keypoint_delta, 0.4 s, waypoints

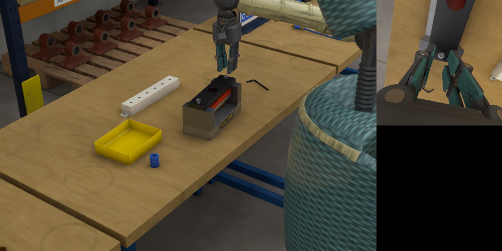R 104 884 1865, 1 100 -1, -85 1 53, 24. Base. Camera 1051, -1 51 86, 100 3 0

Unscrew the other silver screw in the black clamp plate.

R511500513494500493507500509 B500500500
